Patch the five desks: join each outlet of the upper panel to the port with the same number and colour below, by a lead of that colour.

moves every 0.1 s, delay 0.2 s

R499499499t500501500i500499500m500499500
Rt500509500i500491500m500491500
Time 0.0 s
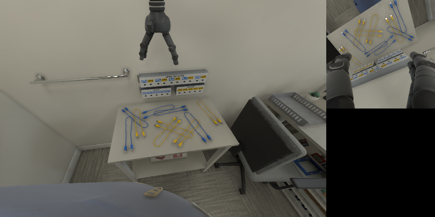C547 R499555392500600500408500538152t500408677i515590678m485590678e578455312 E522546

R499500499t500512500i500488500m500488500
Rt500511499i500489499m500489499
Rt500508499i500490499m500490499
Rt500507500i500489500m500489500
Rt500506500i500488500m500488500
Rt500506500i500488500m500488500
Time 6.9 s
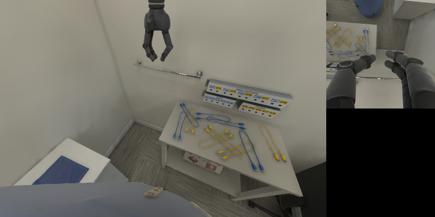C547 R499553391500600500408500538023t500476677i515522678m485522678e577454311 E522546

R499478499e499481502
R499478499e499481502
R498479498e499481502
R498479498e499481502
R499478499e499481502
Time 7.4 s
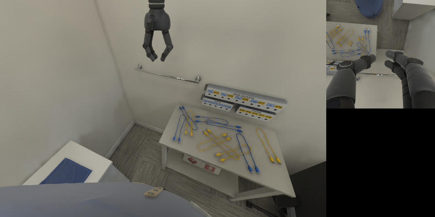C547 R499553391500600500408500538023t500476677i515522678m485522678e577454311 E522546

R499478499e499481502
R499479499e499481502
R499480499e500482503
R499478499e499481502
R498478499e499481502
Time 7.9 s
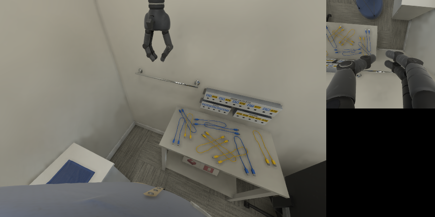C547 R499553391500600500408500538023t500476677i515522678m485522678e577454311 E522546

R498478499e499481502
R499481499e500482503
R499485499e501484504
R499489499e501489504
hold
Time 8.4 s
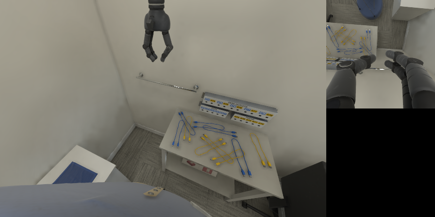C547 R499554391500600500408500538023t500476677i515522678m485522678e578455312 E522546

hold
hold
hold
hold
E498500
E482502
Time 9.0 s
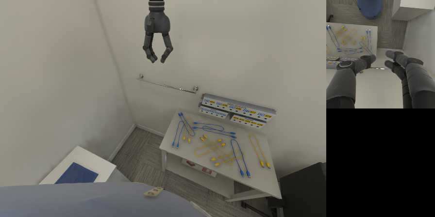C547 R499555391500600500408500538023t500476677i515522678m485522678e578455312 E522546

E453504
E419508
E388510
E371512
E369512
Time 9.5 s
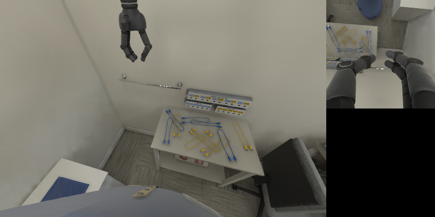C548 R455554384500600500401500512023t500476677i515522678m485522678e553454329 E507548

E384511
E415508
hold
hold
hold
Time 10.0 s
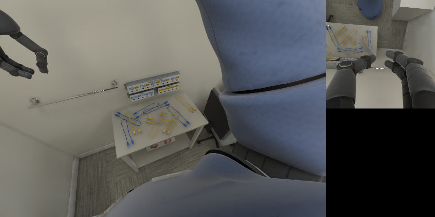C551 R382553335500600500410500457023t500476677i515522678m485522678e494453340 E475551

hold
hold
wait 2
R508506502500496500500
R518513508500491500500
R529522515500485500500
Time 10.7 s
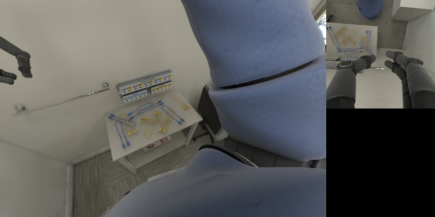C551 R380553332500600500411500454023t500476677i515522678m485522678e492454340 E473551

R538528520500480500500e530505526
R542532521500478500500e533505527
R544533522500478500500e534506526
R543533521500477500500e534508525
R542534521500477500500e532509523
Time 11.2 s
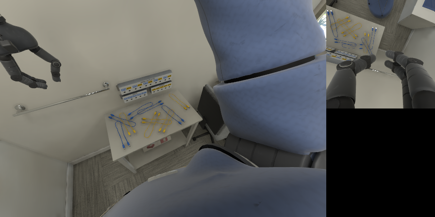C551 R397568341500600500430500428023t500476677i515522678m485522678e508456353 E473551

R542534522500477500500e531509521
R542534522500477500500e531509520
R542533522500477500500e530510519
R543533522500477499500e529511518
R543533522500477500500e529512517
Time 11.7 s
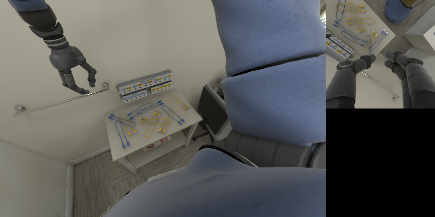C551 R420587354499600500466500406023t500476677i515522678m485522678e526460364 E473551

R542534522500478500500e529512516
R542533521501478500500e528513515
R542533521501477500500e529517517
R542533521500477500500e536531526
R542534522500477500500e542547534
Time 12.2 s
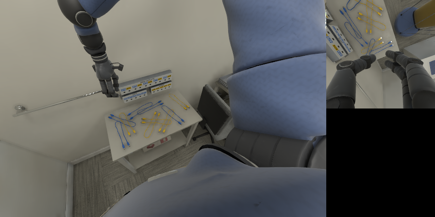C552 R443605367499600500508500400023t500476677i515522678m485522678e542466372 E473551

R542534523501477500500e544549532
R542534523501477500500e542546526
R542534521501477500500e544549523
R542533521501477499500e543545518
R542533521501477499500e541541513
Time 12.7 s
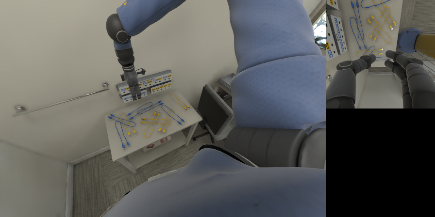C552 R465624380499600500549500413023t500476677i515522678m485522678e565490387 E473551

R541533522501477500500e543540509
R541534522501477500500e545542507
R542534522501477500500e545544504
R543534523501477500500
R542533522501477500500
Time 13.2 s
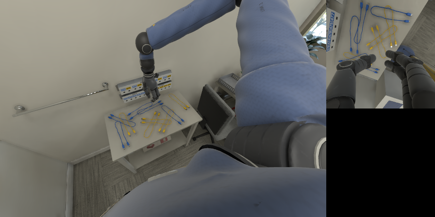C552 R485641391499600500578500437023t500476677i515522678m485522678e583507391 E473551

R540532521501478500500
R539531521501478500500e536534495
R541532522501478500500
R542533523501478500500
R542533522501477500500
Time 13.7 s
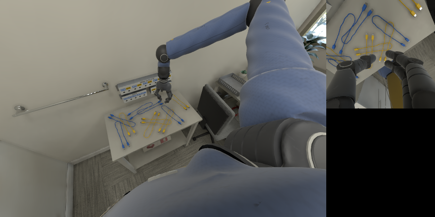C552 R510661405500600500598500479023t500476677i515522678m485522678e607527389 E473551

R541533522501477500500
R542532522501477500500e520514492
R540532522501477500500e521522492
R540532522501477500500e523527491
R543533522501477500500
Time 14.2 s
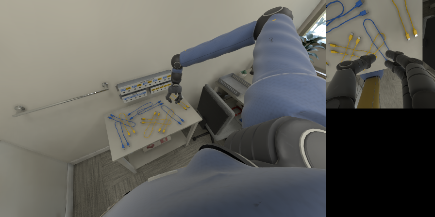C552 R532680418500600499598500521023t500476677i515522678m485522678e619536385 E473551

R540531521501476500500e517525492
R535528519501474500500e519531491
R528523515501478500500
R522519511502484500500
R518519509502491500500
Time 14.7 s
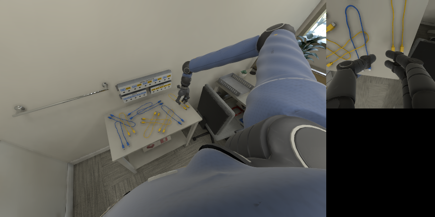C552 R551696428500600499582501557023t500476677i515522678m485522678e627547381 E473551

R517523508501497500500
R512524506
R506524503
R502516500
hold
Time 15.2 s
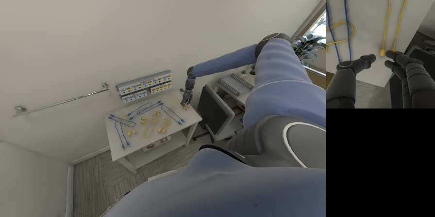C552 R561710434500600500572500569023t500476677i515522678m485522678e626555381 E473551

hold
hold
hold
hold
hold
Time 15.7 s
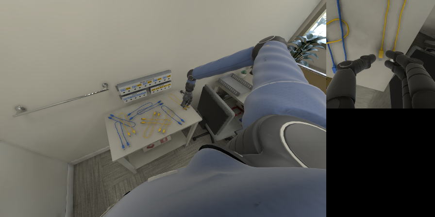C552 R562713434500600500572500569023t500476677i515522678m485522678e626556381 E473551

R498498500
hold
hold
hold
R501507499500499500500t500501500i500499500m500499500
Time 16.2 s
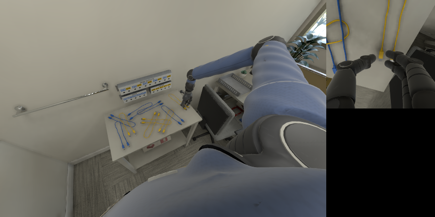C552 R561713435500600500572500569023t500476677i515522678m485522678e626556381 E473551

R502515499500497500500t500504499i500497499m500497499
R502518499500497500500t500501500i500499500m500499500
R502515500t500504499i500496499m500496499
R501514499t500500501i500500501m500500501
R500512498
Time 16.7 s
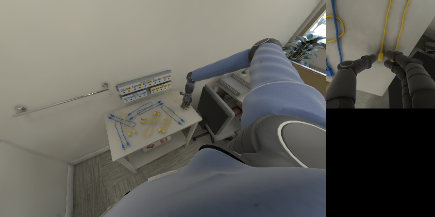C552 R562720435500600500570500571019t500478676i515520678m485520678e623560382 E473551

R499506498i500501500
Rt500499500i500501500m500502500
Rt500498500
R500503499
R500502499t500497501i500502501m500503501
